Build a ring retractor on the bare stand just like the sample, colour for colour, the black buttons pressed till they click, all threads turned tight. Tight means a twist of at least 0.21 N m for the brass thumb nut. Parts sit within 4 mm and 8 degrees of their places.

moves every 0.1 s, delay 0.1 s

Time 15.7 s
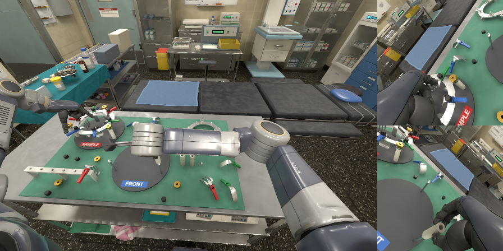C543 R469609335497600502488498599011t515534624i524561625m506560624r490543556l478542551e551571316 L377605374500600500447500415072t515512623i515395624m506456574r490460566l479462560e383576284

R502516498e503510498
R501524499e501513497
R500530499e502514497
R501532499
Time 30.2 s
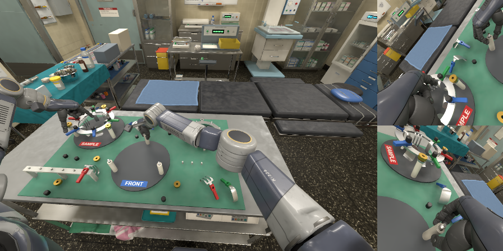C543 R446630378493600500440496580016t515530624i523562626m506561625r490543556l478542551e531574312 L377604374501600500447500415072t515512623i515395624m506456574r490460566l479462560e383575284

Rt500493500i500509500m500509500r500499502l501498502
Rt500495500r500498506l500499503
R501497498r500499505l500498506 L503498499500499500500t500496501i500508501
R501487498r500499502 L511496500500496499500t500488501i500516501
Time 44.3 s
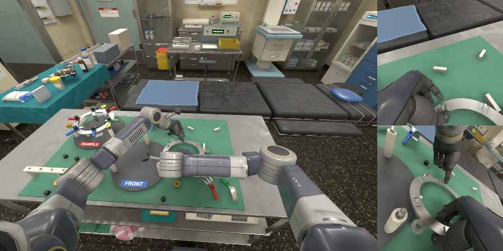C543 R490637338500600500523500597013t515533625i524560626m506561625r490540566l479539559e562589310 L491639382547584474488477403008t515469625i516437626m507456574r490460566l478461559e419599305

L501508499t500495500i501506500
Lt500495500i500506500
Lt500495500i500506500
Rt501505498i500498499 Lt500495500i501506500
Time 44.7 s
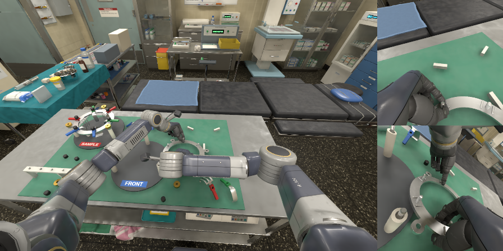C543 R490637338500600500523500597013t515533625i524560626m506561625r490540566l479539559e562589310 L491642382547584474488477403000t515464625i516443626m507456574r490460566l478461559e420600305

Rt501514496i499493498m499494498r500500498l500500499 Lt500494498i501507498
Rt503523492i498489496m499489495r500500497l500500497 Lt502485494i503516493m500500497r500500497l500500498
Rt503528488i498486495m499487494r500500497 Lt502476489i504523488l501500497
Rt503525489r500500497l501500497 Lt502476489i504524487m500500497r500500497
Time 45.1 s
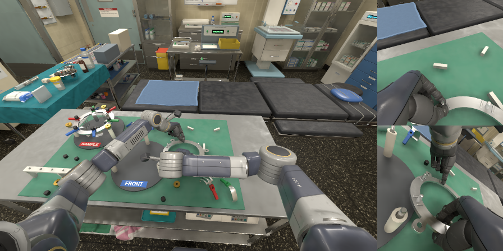C543 R490637338500600500523500597000t516543622i523556624m505553622r490540563l479540557e562589310 L491642382547584474488477403000t516462624i517445626m507456572r490460564l479461557e420600305

Rt502518492i498488495m500494497r500500497 Lt503475488i505527486m500500497r500500497l501499498
Rt501515494i497488495r500500497l501501498 Lt503474488m500500497l501499498
Rr500500497l500500498 L500499498m500500497r500500497l500500498
Rt501516493m500496499r500500497l500500498 Lm500500497l500500498
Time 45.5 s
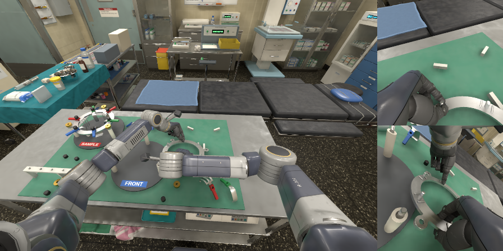C543 R490637338500600500523500597000t515544621i523555624m506552622r491540560l479540554e562589310 L491642382547584474488477403000t516462624i516445626m507456568r490460561l479460555e420600305

Ri498488495l500500498 L500498498m500500497r500499497l500500498
L500497498501501500500
Rt502517493r499501499l500501499 L501494499503501500500m500500497r500499498l500499498
R501498499 L501492499504500500500
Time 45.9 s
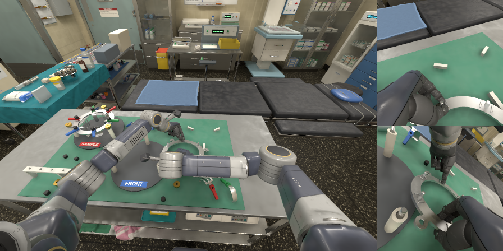C543 R490637337500600500523500597000t515544621i523555624m506552622r490540558l479540552e562589310 L491641382547585475488478403000t516461624i516444626m507456565r490459558l478460552e419601304

R501497499 L501489498505500499500
Rt501517492i498487495r500501499l500501499 L500487498506500499500m500499499r500499499l500499499
R500497499 L500486498506501499500
R500497499 L501485498506501499500
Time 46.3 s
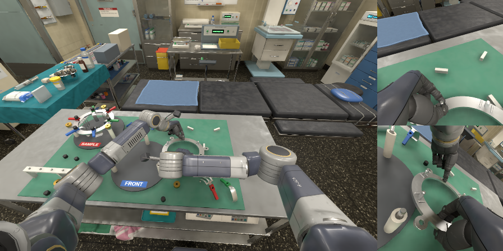C543 R490637337500600500523500597000t515544622i524554624m506551622r490541557l478542551e562588310 L491637383548586482488486402000t516461624i516444626m507455563r490458557l478458551e417602303

R501497500r500502499 L501486497507500499500r500499499
R501497500 L501486497507500498500
R501496499 L501488497506501498500
L501489497505501499500e495499498
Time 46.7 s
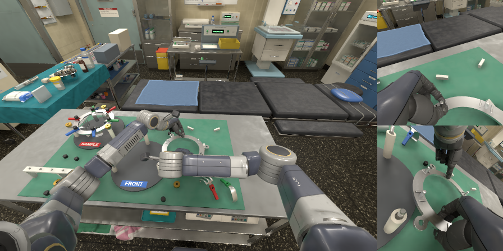C543 R490636337500600500523500597000t515544622i525554623m506551622r490543556l478542551e562588310 L491632383549586490488495401000t516461624i516444626m507455563r490458556l478458551e415603300

L501491497504500500500
L501493497503500500500
hold
hold
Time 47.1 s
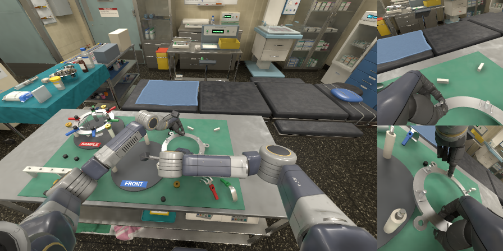C543 R490636337500600500523500597000t515543622i525554623m506551622r490543556l478542551e562588310 L491630382549587494488500401000t516461624i516444626m507455563r490457556l478458551e414603299

R500493500502500499500 L500490497502501498500
R500487500504500498500 L500481497504501497500
R500477499504499498500 L500471496504501498500
R501469499503499498500e497483507 L501464497503500499500
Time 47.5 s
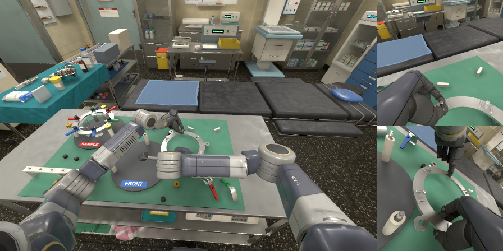C543 R490631337502600505523495597000t515543622i525553623m506551622r490543556l478542551e560586311 L491623382552586497488504401000t516461624i516444626m507455563r490457556l478458551e413603299

R502463502 L502461499502500499500
R502463506500500500500 L504462504501501499500e499480515
R505475516499501500500 L508474514500502500500e506478519
R508488525499502500500t500518492m500495497 L511488523500503500500e514482520
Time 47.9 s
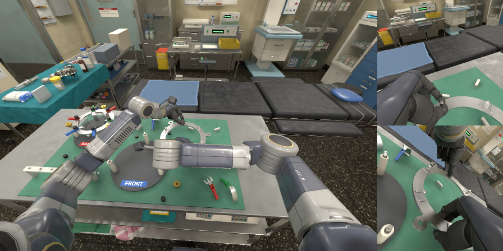C543 R491618341503600506524493597000t515543622i525553623m506551622r490543556l478542551e560579314 L492609386552585498487505401000t516461624i516444626m507455563r490457556l478458551e413595305

R508496525 L511496523
R506498518500501500500 L508497516
R503497509 L505497507501501500500
R501497502
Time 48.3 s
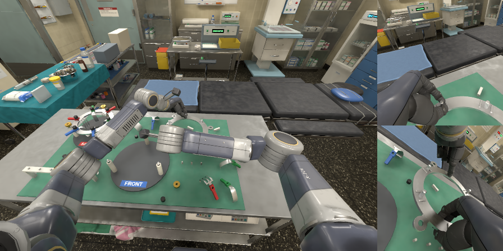C543 R493617348503600506526494596000t515543622i525553623m506550622r490543556l478542551e561578313 L495609393552585497485505401000t516461624i516444626m507455563r490457556l478458551e418591309

hold
hold
L501498498
B499504498
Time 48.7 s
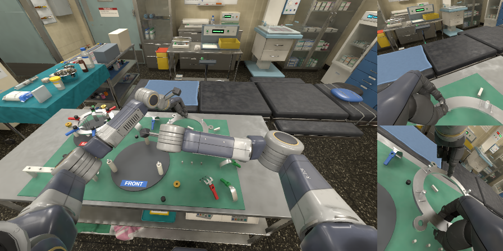C543 R493617349503600506526493596000t515543622i525553623m506550622r490543556l478542551e562578314 L495609394552585497485506401000t516461624i516444626m507455563r490457556l478458551e418591310

B497510493
B494518488
Rt500517493m499495497 B491525483
B489532479
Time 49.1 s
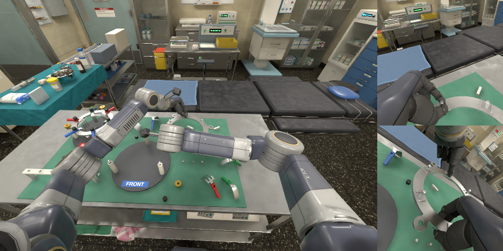C543 R492617349503600506526494596000t515543622i525553623m506550622r490543556l478542551e561578313 L495609393552586497485506401000t516461624i516444626m507455563r490457556l478458551e417591309

Rt500518492m499494496 B487539475
B486545471
B484550467
B483554465
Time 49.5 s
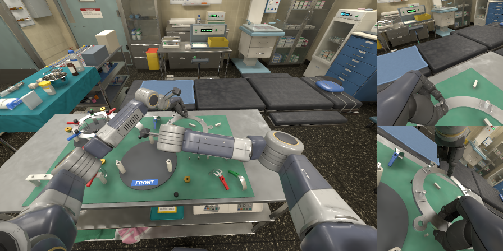C543 R493617349503600506526493596000t515543622i525553623m506549621r490543556l478542551e561578314 L495609394552586497485506401000t516461624i516444626m507455563r490457556l478458551e417591310

B482558462
B481562459
B480565457
B480566457
